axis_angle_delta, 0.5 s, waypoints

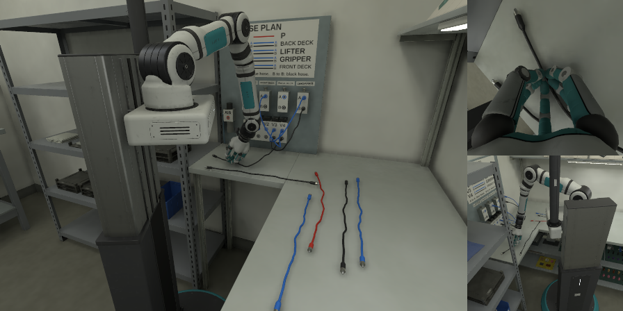R 219 504 22, -41 34 -85, 66 -54 -53, 10, tips 0 -13 147, 13 -4 147, 8 11 146, -8 10 146, -13 -4 147. Base. Camera 224 -713 530, 1 93 -37, 100 -2 -2

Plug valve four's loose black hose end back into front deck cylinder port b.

position: -0.3 0.3 0.7; gripper: 4.1; thumb: 0.0 -1.3 0.0; index: 1.3 -0.4 -0.1; middle: 0.5 1.5 -0.3; ring: -0.3 2.0 -0.4; little: -1.2 -0.4 -0.1
base: 0.0 0.0 0.0
